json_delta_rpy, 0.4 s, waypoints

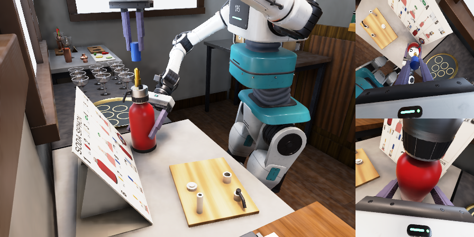R 526 106 815, 51 63 -59, 77 -63 0, 93. L 519 85 1126, 0 1 -100, 94 -34 -1, 30. Base. Camera 487 972 1295, -11 -89 -45, -99 13 -2

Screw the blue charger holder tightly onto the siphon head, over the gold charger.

{"right": {"position": {"x": -0.2, "y": 0.0, "z": 1.1}, "rotation": {"roll": 0.1, "pitch": 0.0, "yaw": 0.0}, "grip": 0.65}, "left": {"position": {"x": 2.3, "y": -1.9, "z": -12.0}, "rotation": {"roll": -0.4, "pitch": -0.3, "yaw": 3.0}, "grip": 0.19}, "base": {"forward": -0.1, "left": -0.1, "turn_left": 0.0}}
